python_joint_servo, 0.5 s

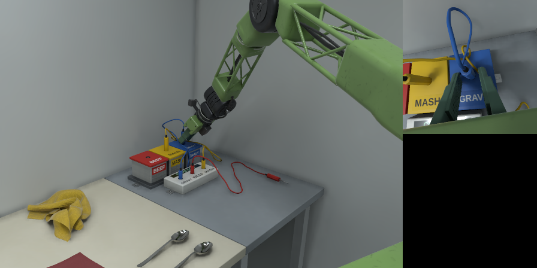R joints 8 69 71 77 21 -103, 1182 -69 100, 58 27 -77, 42 -91 0, 31. Torso joints 865. Base. Camera -143 628 662, 81 -48 -34, -50 -87 3
arm.servo_j([0.136, 1.202, 1.245, 1.349, 0.362, -1.791])
arm.gripper.move(0.031)
torso.move(0.865)
base.move(0.000, 0.000, 0.000)

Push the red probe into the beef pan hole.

arm.servo_j([0.174, 1.074, 1.345, 1.100, 0.566, -1.618])
